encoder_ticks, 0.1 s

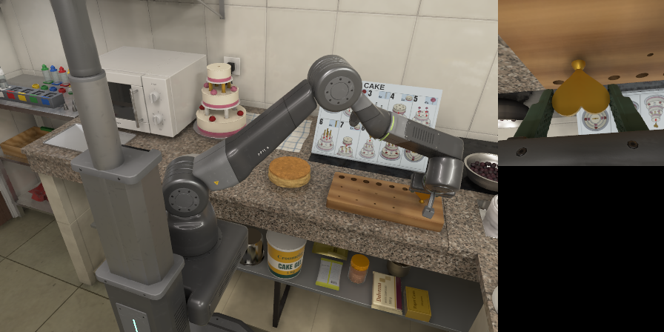R joints 66 59 53 50 58 -90, 442 -601 77, 71 1 -71, -1 100 0, 57. Torso joints 484. Base. Camera -577 -417 743, 78 30 -54, 35 -94 -1
2797,2724,2652,2617,2706,1019,57,484,0,0,2048

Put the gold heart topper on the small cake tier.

2796,2708,2649,2608,2717,1035,51,484,0,0,2048
